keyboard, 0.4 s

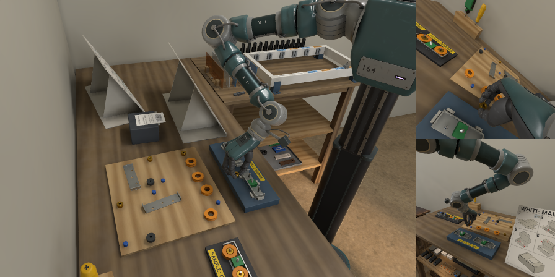R 121 665 703, 0 100 0, -94 0 -35, 10, tips 16 34 124, 24 58 125, 6 60 125, -10 42 56, -22 42 51. Base. Camera 754, 3 60 80, 100 -4 0

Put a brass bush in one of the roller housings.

> d61 f8 s17 x10
